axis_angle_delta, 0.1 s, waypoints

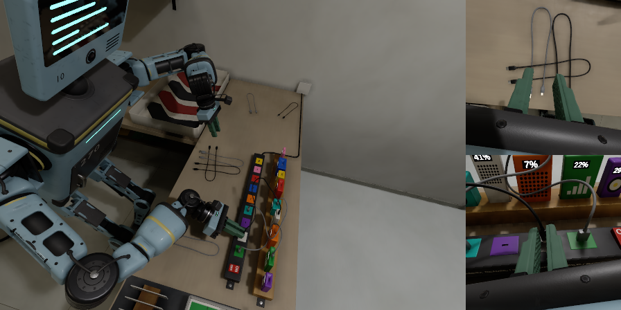R 657 -106 50, 93 -7 -36, 0 -98 20, 9. L 463 229 170, 31 -2 -95, -9 -100 -1, 26. Base. Camera 640 -422 767, -10 67 -73, 97 24 9

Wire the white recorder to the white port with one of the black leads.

right position: 0.4 -0.1 -0.5; rotation: -0.04 0.99 -0.11 0.5; gripper: 0.0
left position: 0.1 0.0 0.0; rotation: 0.62 0.78 -0.02 0.1
base: 0.0 0.0 0.0
